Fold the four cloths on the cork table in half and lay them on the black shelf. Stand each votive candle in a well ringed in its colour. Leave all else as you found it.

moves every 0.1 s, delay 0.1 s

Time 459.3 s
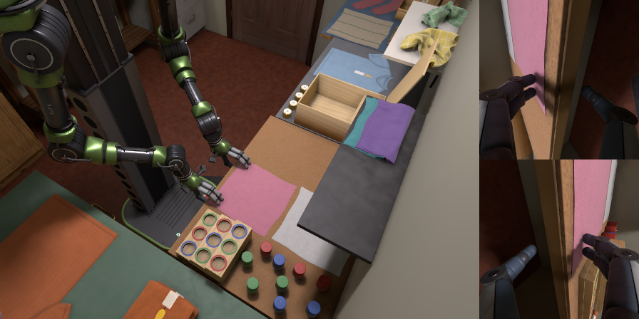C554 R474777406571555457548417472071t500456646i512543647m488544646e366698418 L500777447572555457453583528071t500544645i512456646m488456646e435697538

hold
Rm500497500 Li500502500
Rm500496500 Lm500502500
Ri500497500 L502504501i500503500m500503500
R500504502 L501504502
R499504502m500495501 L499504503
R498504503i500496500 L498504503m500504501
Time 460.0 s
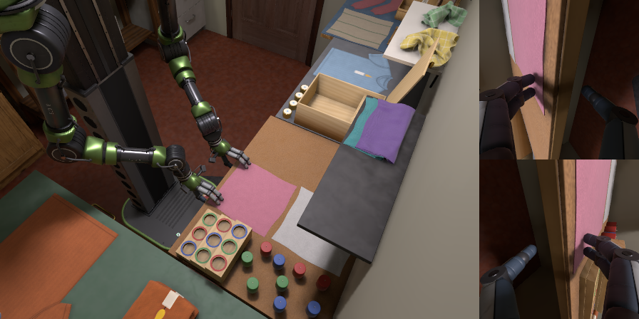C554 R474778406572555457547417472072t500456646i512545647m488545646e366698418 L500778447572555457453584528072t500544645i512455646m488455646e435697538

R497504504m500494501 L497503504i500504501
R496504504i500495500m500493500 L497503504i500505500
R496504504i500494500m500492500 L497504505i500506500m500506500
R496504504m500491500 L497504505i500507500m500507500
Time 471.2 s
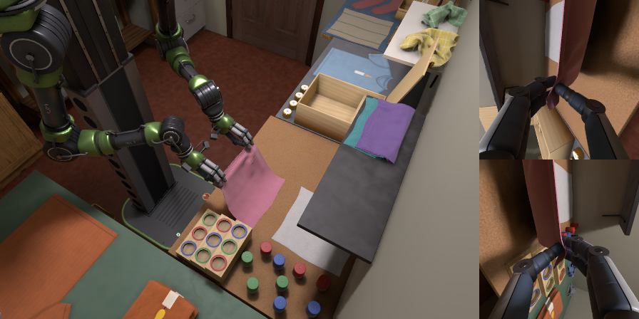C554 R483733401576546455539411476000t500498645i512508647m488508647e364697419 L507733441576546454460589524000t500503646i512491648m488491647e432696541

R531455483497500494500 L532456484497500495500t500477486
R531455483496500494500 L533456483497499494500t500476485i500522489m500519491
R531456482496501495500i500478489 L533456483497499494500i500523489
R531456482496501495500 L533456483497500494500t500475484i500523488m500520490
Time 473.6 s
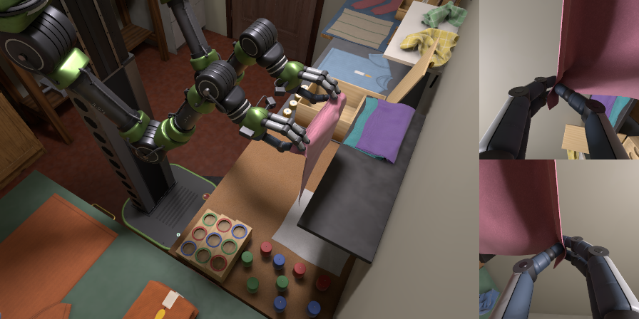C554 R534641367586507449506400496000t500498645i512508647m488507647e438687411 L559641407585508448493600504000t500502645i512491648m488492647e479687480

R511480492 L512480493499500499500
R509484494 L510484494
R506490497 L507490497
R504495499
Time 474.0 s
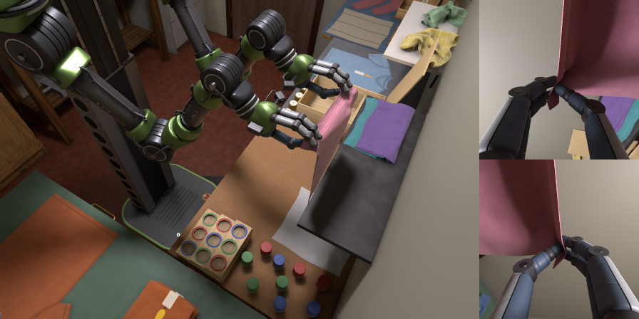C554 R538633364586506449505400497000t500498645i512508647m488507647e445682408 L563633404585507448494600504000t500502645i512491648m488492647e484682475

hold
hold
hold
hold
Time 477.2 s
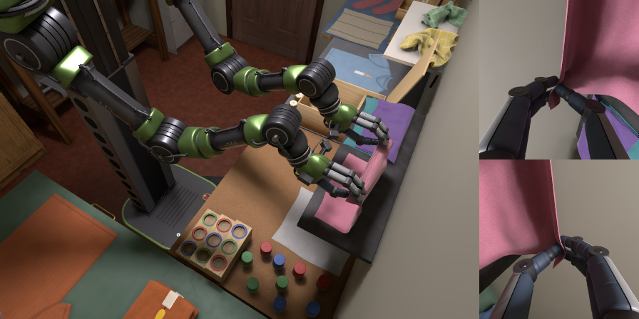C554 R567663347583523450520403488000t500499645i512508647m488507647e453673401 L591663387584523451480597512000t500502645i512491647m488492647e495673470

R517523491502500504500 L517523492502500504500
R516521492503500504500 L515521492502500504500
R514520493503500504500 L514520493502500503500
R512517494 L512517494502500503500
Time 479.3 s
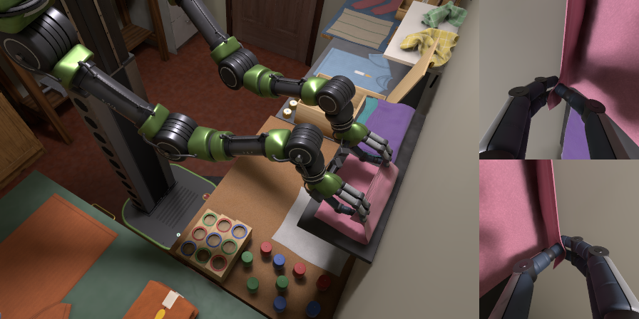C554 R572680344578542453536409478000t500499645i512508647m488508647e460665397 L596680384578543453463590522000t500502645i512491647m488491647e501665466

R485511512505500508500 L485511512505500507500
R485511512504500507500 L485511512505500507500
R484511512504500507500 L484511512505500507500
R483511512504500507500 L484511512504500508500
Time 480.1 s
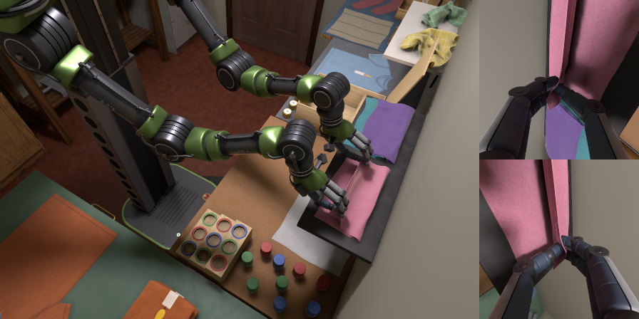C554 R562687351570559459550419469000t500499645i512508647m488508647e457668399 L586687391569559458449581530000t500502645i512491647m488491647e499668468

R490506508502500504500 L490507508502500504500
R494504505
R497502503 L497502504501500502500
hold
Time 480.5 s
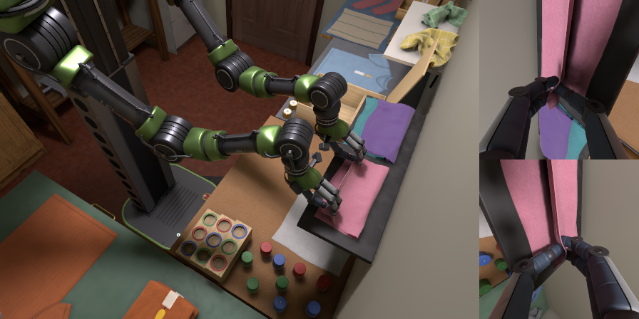C554 R558689353567563460554422468000t500499645i512508647m488508647e456670400 L583689392567563460446578532000t500502645i512491647m488491647e498670469

L500501502
hold
hold
Rt500520487i500481490m500482490 L500500502t500479486i500520490m500517491
Rt500505495i500493495m500493495 L500499502t500495494i500508495m500506496
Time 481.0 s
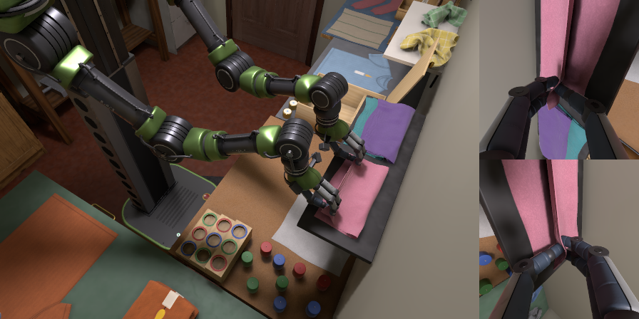C554 R558689353567563460554422468000t500499645i512508647m488508647e456670400 L583689392566564460445577533000t500502645i512491647m488491647e498670468

R500499501t500487500i500507499m500507499 Lt500513499i500494498m500493499
Rt500484501i500512500m500512500 Lt500516501i500488500m500488501
Rt500479501i500514500m500514500 Lt500520502i500486501m500486502
Rt500487501i500509500m500509500 Lt500512502i500491501m500491501
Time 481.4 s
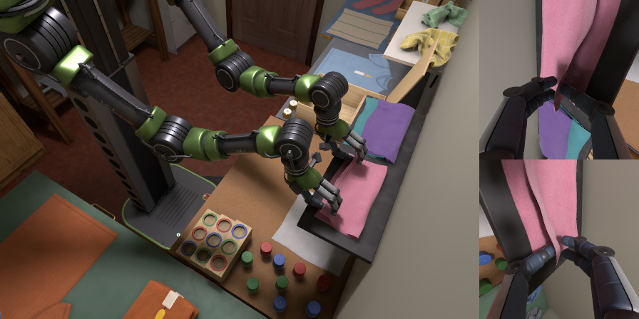C554 R558689353567563460554422468010t500487645i512515646m488514646e456670399 L583689393566564460445577533011t500513644i512485646m488485646e498669468

Rt500494500i500503500m500504500 Lt500505500m500497500
hold
L499500502i500501500
R499499502 L499499502
Rt500500501m500499500 L499498503
R498498503 L498498503
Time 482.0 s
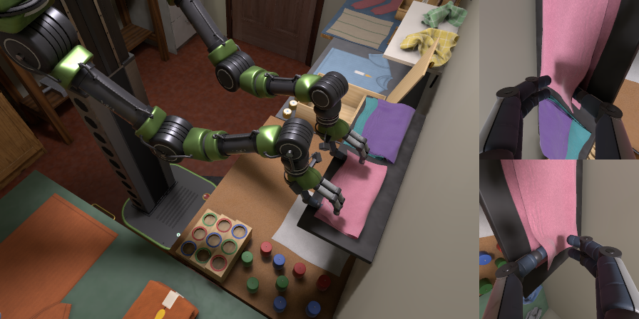C554 R558688353567563460554422468025t500479645i512520646m488521646e456670399 L583688392566564460445577533024t500521645i512480646m488479647e498669468

R499497503 L498497503
R499497503
R498497503 L498498503
R497498503 L497498503
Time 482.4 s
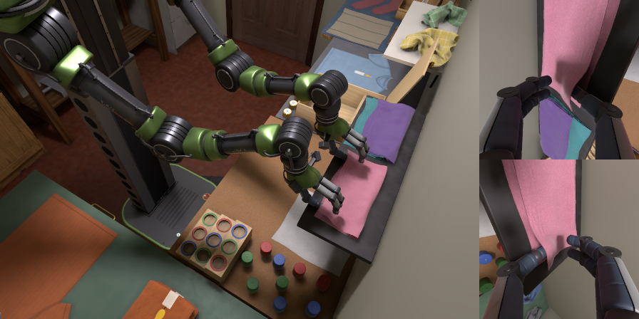C554 R558688353567563460554422468024t500478646i512520646m488520646e456670400 L582687393566564460445577533024t500521645i512480646m488479647e498670468

R494499505 L494499505
R491500507 L490499508
R485500511 L484500512499500499500
R479500514499500499500 L478501515499500498500
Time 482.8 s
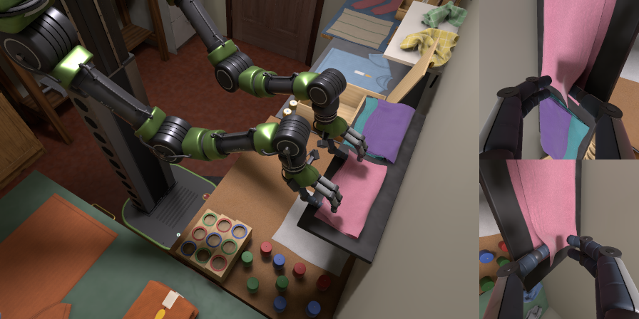C554 R556687354567563460554422468024t500479646i512520646m488520646e455671400 L581687394566564460445577533024t500521645i512480646m488479647e497671469

R473500518498500497500 L473501518498500496500
R468501521497500495500 L468501521497500495500
R464502524496500494500 L464502524496500494500
R462503525495500493500 L462503526495500493500
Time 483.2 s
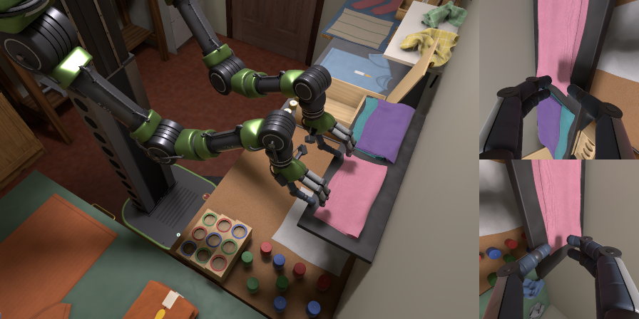C554 R549687359568560459552420469024t500479646i512520646m488520646e448678403 L573687398568561459448580531024t500521645i512480646m488479647e491678474

R462504525495500493500 L462505526495500492500
R462505524495500492500 L463506525495500492500
R469505520496500494500 L470506520496500494500
R481504513 L481504513
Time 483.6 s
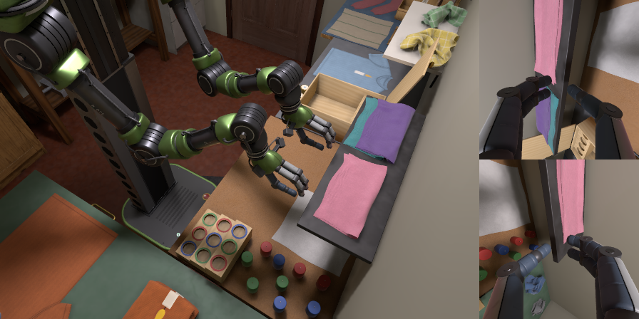C554 R536687366573553456545415473024t500479646i512520646m488520646e435688409 L560687406573552456455585527024t500521645i512480646m488479647e479689483

R492502507499500498500
hold
R501502501
hold
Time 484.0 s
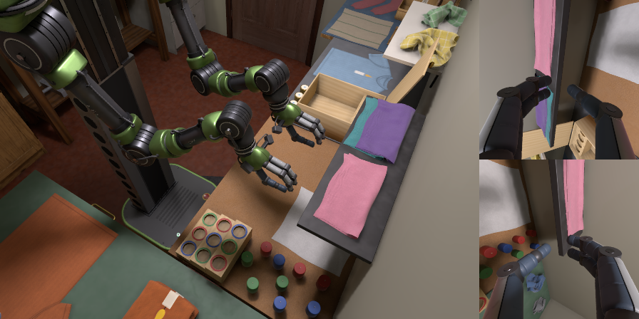C554 R531688369575549455542413475024t500479646i512520646m488520646e429692412 L556688409575549455458587525024t500521645i512480646m488479647e474692487

hold
hold
R499500502 L499500503
R499500502 L498500503
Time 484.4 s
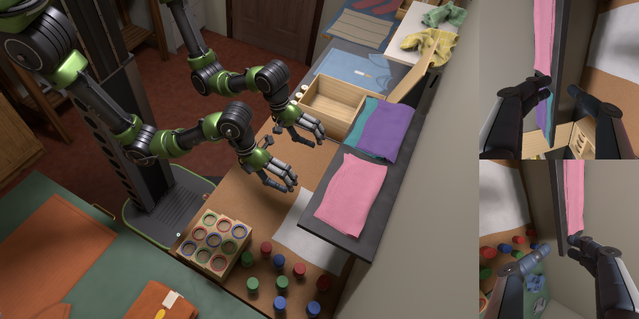C554 R531688369575549455542413475024t500479646i512520646m488520646e429692411 L556688408574549455458587525024t500521645i512480646m488479647e474692487

R499500502 L498500503
R499500502
L499500502
hold
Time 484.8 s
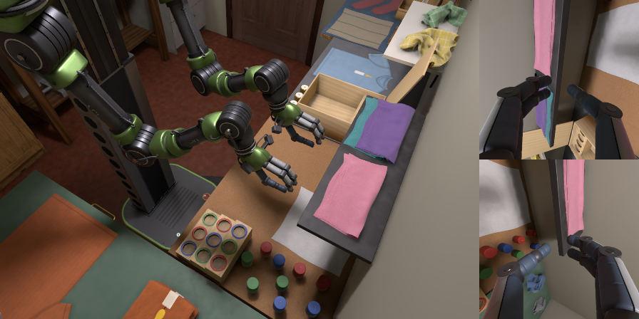C554 R531688369575549455542413475024t500479646i512520646m488520646e428692412 L555688409574549455458587525024t500521645i512480646m488479647e474692487

R500500502
hold
R500501502t500495499i500506500m500506500 L500501503t500507500i500493500m500494500
R499503503t500486499i500514500m500514500 L499503504t500515500i500485500m500486500
R498506505t500479499i500522500m500522500 L498506507t500522500i500477500m500478500
R496509508t500474500i500526500m500527500 L496510509t500526500i500473500m500473500
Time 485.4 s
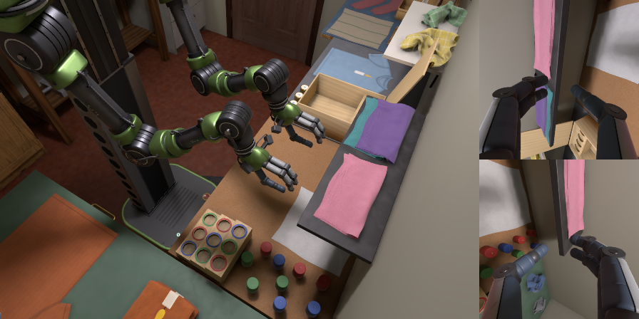C554 R531688369575549455542413475039t500471645i512528647m488527646e428692412 L555688409574549455458587525041t500530645i512472647m488472647e473692487

R495512510t500472500i500528500m500528500 L495513511t500528500i500471500m500471500
R493515511t500474500i500527500m500527500 L494516513500499500500t500527500i500471499m500473499
R493518512500500501500t500477500i500522500m500522500 L494519514t500524500i500475499m500475499
R493522512i500514500m500514500 L493523515
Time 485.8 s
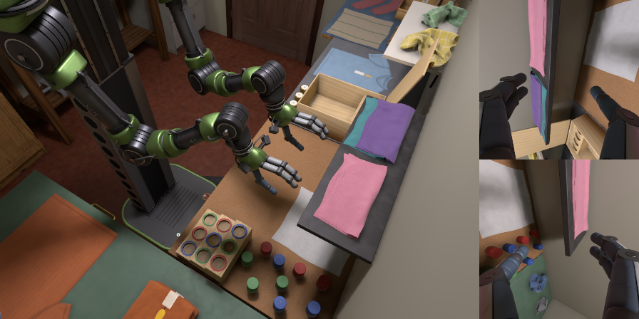C554 R529692372575549455542413475104t500439646i512560647m488560647e425693413 L553692412575549455458587525107t500562646i512438647m488439647e471694490

R493526511t500491500i500511499m500511499 L494526513t500509500i500492500
R495528508501500502500t500495500 L495528510501500501500m500497500
R496530506501500503500 L497530507502500502500
R498531504502500504500m500501500 L498532505503500504500
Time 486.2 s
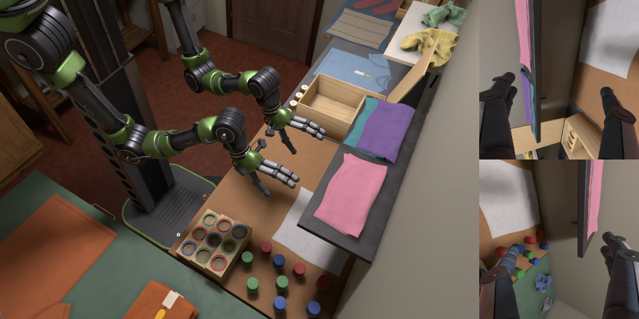C554 R527700375574550456543414474126t500426646i512574646m488574646e420695415 L551700416575550456457587525126t500575646i512426647m488426646e466696495

R498534503502500504500 L499534503503500505500
R499534502503500505500 L499534503503500505500
R499535502503500505500 L499535502503500505500
R500533501503500505500 L499534502503500505500
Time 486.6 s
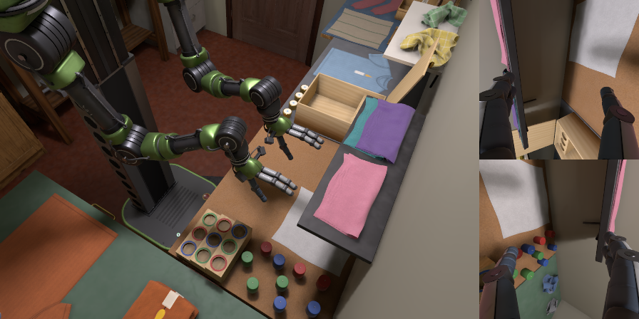C554 R526711375572555457547416472126t500425646i512574646m488574646e418696415 L551711416572555458453584528126t500575646i512426647m488426646e465697497

R501533501503500505500 L501533501502500505500
R503533499503500505500 L503533500502500505500
R505533498503500505500 L505533499502500504500
R508533497503500504500 L508533497503500504500
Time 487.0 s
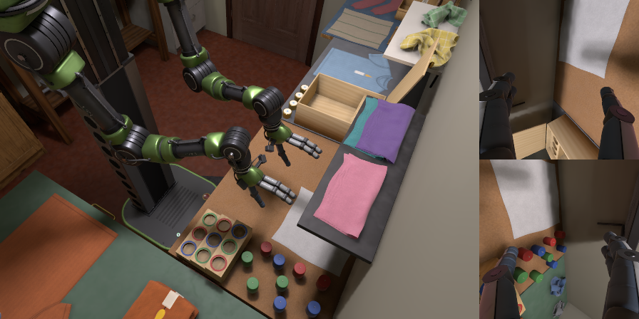C554 R527722375568560459552420469126t500425646i512574646m488574646e418696415 L551722416569560459448580530126t500575646i512426647m488426646e465697497

R510533495503500504500 L510533495503500504500
R512532494502500504500 L512532494503500505500
R513531493502500504500 L513531493502500505500
R514529493502500504500 L514529493502500505500
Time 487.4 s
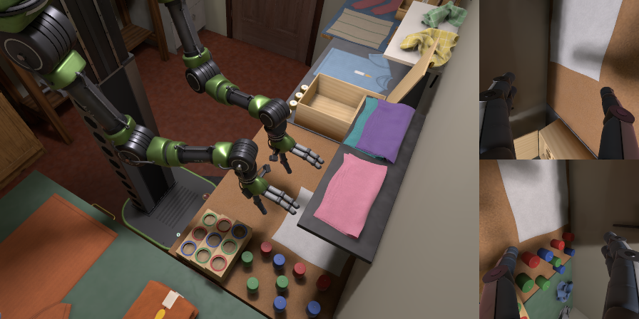C554 R530732373566564461555424467126t500425646i512574646m488574646e422695414 L554732414566564462445577533126t500575646i512426647m488426646e468696494

R515527492503500504500 L515527492502500504500
R516524492502500504500 L516525492502500503500
R517523491502500503500 L517523491502500503500
R518522490501500503500 L519521490
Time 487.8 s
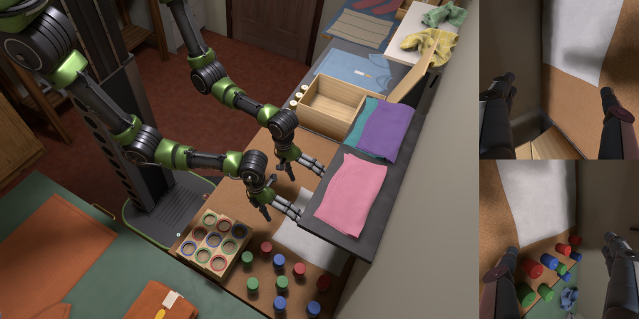C554 R535741370563568462559427465126t500425646i512574646m488574646e428692411 L559741411563568463441573535126t500575646i512426647m488426646e473693490

R520521489502500503500 L521520489501500503500
R521519488 L522519488
R522517488501500502500 L523517488501500502500
R521514488501500502500 L522515488501500502500
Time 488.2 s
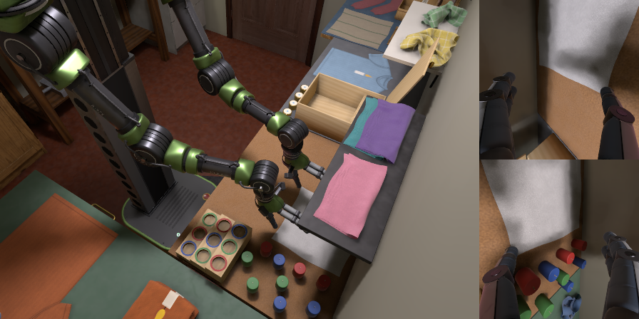C554 R541748366561571463561429464126t500425646i512574646m488574646e437687408 L566748407561570464439571536126t500575646i512426647m488426646e481688484

R520512489 L520512489501500502500
R517510491501500502500 L518510490501500502500
R515508493 L515508492
R512505495 L512506495501500501500
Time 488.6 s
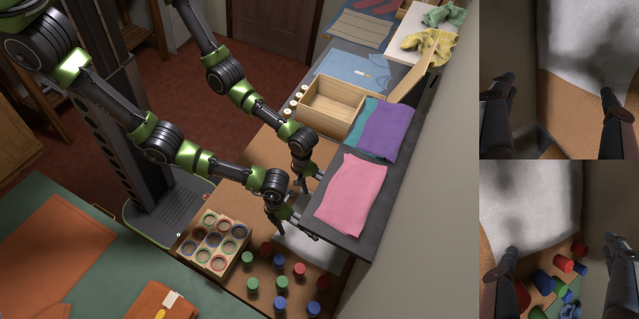C554 R548752362559572464562431463126t500425646i512574646m488574646e446680404 L573752403560572465438569537126t500575646i512426647m488426646e489681477

R509504496 L508504497
L505502499
hold
hold
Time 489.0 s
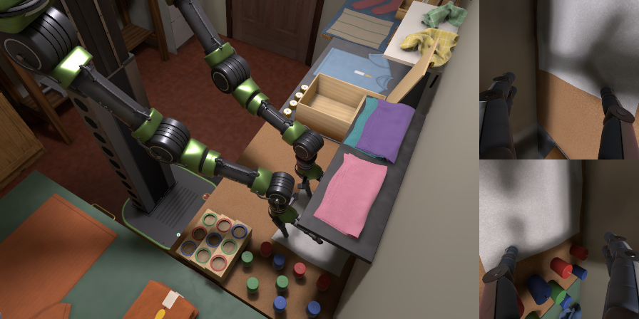C554 R550753361559573464563431463126t500425646i512574646m488574646e451675402 L576753401559573466438569537126t500575646i512426647m488426646e494676473

hold
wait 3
R501501501 L500500501
hold
R501501501
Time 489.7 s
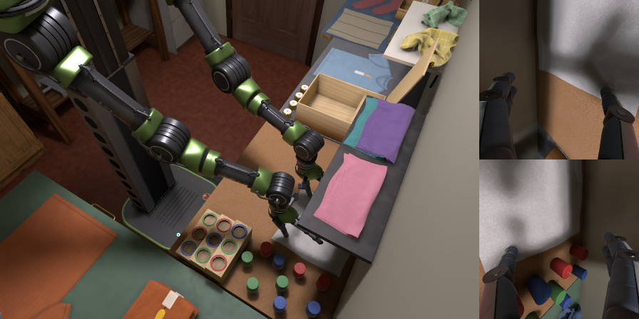C554 R550753361559573464563431463126t500425646i512574646m488574646e452675402 L576753401559573466438569537126t500575646i512426647m488426646e494675473

hold
hold
R500502501 L499502502
R500503501501499500500 L499504502500501501500
R500505501 L499505502
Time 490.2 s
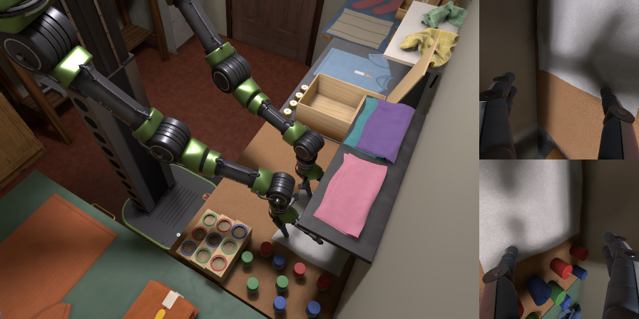C554 R551753361559573464563431463126t500425646i512574646m488574646e452674402 L576753401559573466438569537126t500575646i512426647m488426646e494675473

R499506501 L499506502
R499506501 L498506502
R499505501 L498506502
hold
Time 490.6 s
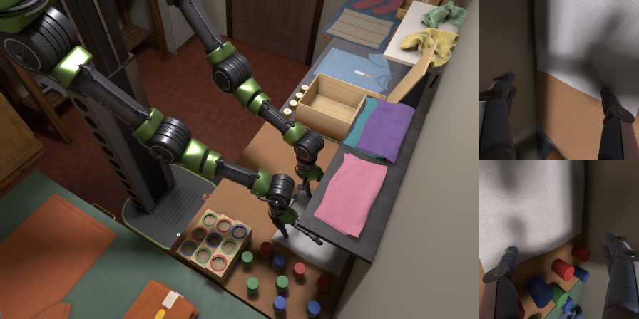C554 R550754361559573466563432463126t500426646i512574646m488574646e452674402 L576755401559573465437568538126t500575646i512426647m488426646e495674472

R500505501t500499499 Lt500501499
Rt500498499 L500504501499500500500
Rt500497498 Lt500503498
Rt500496498 L500504501499500500500
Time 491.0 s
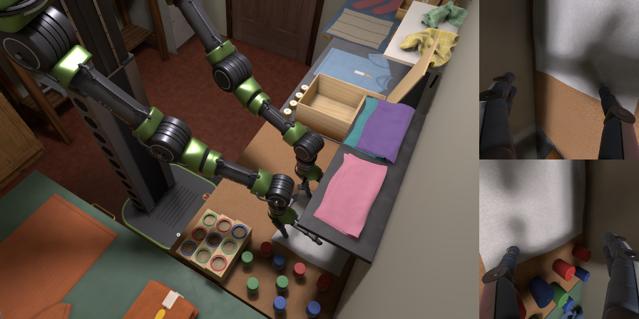C554 R550755361559573466563432462126t500427646i512574646m488574646e453673401 L575755402558574465437568538126t500573646i512426647m488426646e496673472

Lt500504498
hold
Rt500496498
R499504501500500500500 L499503502t500504498
R498504502500500501500t500495498 L498504503500500500500t500505498
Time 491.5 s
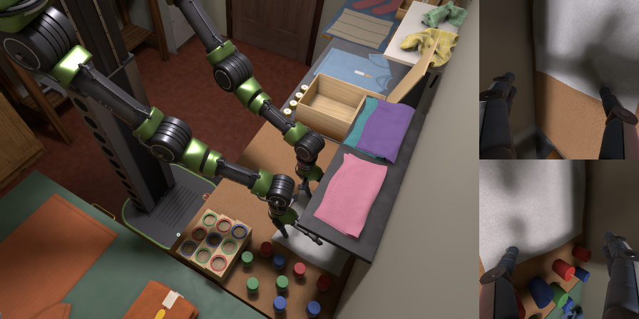C554 R550755361559574466563432462126t500426645i512574646m488574646e453673401 L576755401558574465437567538126t500574646i512426647m488426646e496673471

R497505503501500502500t500495499 L496504504500500501500
R495505504 L494504505501500502500
R494505504501500502500t500494498 L493504506t500506498
R492505505501500502500t500493497 L493503506501500502500
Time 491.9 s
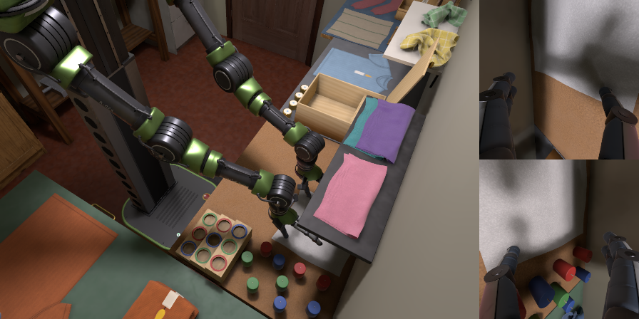C554 R550755361558575467564433462126t500428647i512574646m488574646e454673401 L575755402557575466436566539126t500573646i512426647m488426646e496674472

R492505506501500503500t500491496 L492503506501500502500
R491505506501500503500t500490495 L491504507501500503500
R491505507501500503500t500489495 L490504507501500503500t500506498
R490505507501500503500t500489495 L490504508501500503500
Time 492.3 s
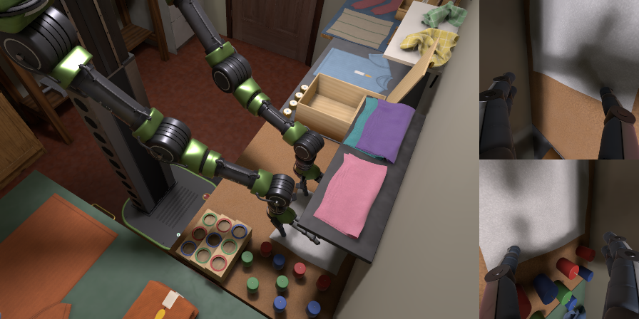C554 R548755362556576468566436461126t500428647i512574646m488574646e452674402 L573755403555577466434564540126t500574646i512426647m488426646e495675473

R490505507502500503500t500489495 L490504508502500502500t500506497
R489506507 L490504508502500502500
R489506507502500503500t500490495 L490505508502500502500
R490506507 L490504508501499503500t500506497
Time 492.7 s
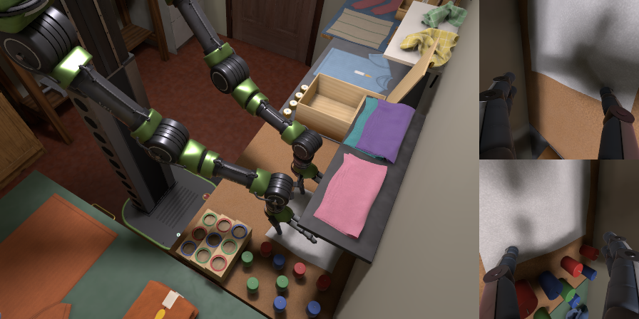C554 R546756364554578469567438460126t500426646i512574646m488574646e451676402 L570756404553578468433562541126t500574646i512426647m488426646e493677474

R490505507501500503500 L491504507501499503500
R491505507501500503500 L491504507501500503500t500507497
R491506507501500503500 L492504507502500502500
R491505507501500503500 L491504507502500502500t500506497
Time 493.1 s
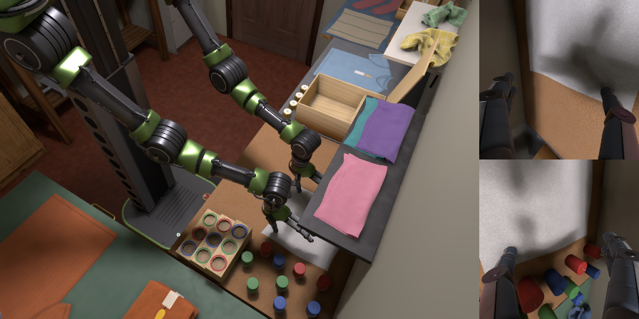C554 R543756365552580470569440459126t500424645i512574646m488574646e449677403 L568756406551580469431560541126t500576645i512426647m488426646e492678475

R491505507502500503500 L491504507502500502500
R491505507 L491504507501500502500
R491505506501500502500t500493496 L492504507501500503500t500505497
R492505506501500502500t500494497 L492504507501500503500t500504498
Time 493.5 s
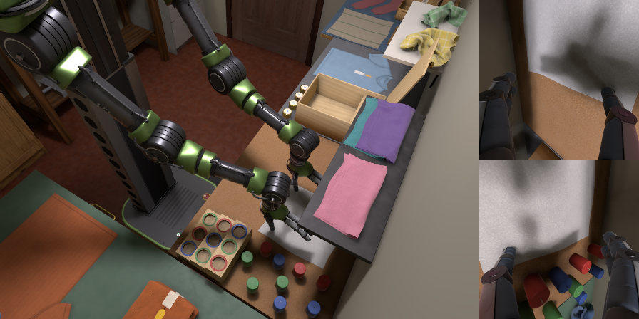C554 R541756367549582471571443458126t500423645i512574646m488574646e448678403 L565757407549582470430557542126t500576645i512426647m488426646e491679476

R492505506501500503500t500495497 L492504507
R492505506501500503500t500496498 L492504507502500502500
R491505506501500503500 L492504506502500502500t500503499
R491504506501500502500 L492504506502500502500
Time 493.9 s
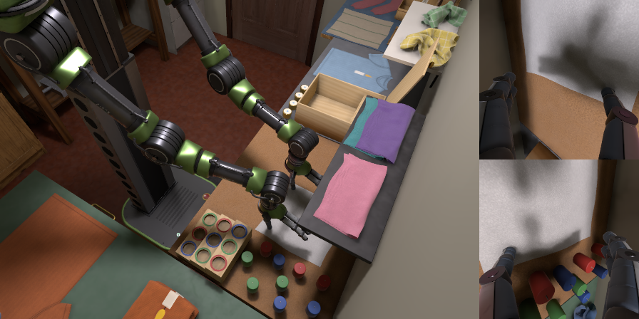C554 R539757368547584472572445457126t500423644i512574646m488574646e447679404 L563757409547584471428555543126t500576645i512426647m488426646e490680477

R491504506501500502500t500496498 L491504507501500503500
R492505506501500502500t500496498 L491504507501500503500t500503498
R492504506501500502500t500497499 L491504507501500502500
R492504507 L492504507
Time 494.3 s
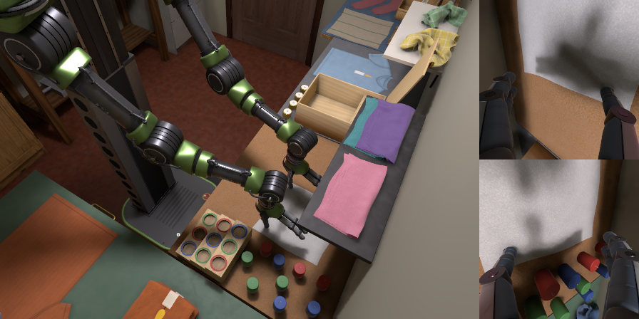C554 R536757369545585474573447456126t500424645i512574646m488574646e446680404 L561758410544585473427552544126t500575645i512426647m488426646e489681477

R491504507t500497499 L491503507
R491504507 L491503508
R490504507 L491503508
R490504507 L491504508
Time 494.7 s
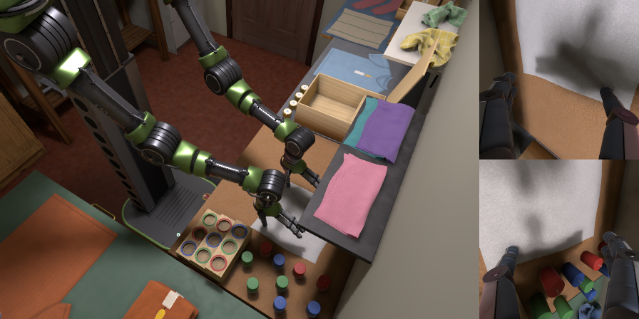C554 R534758370545586474574448456126t500426646i512574646m488574646e444682405 L559758411544586473427551544126t500574645i512426647m488426646e487683479

R490504507 L491504507
R491505507t500494497 L490504507t500505499
R491505507 L490504507t500506498
R490505507t500493497 L490504508t500507498
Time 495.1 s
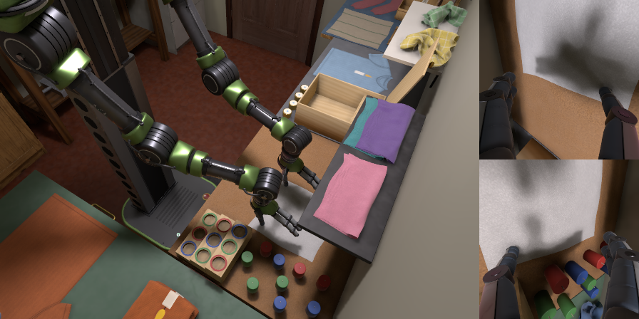C554 R532758372545586474574448456126t500427646i512574646m488574646e441684406 L556758413544586473426552544126t500573647i512426647m488426646e485685481

R490504507t500491496 L490504508t500508497
R490504508t500490496 L490505508t500509496
R490505508t500490496 L490505508
R490505507 L490504508t500509495
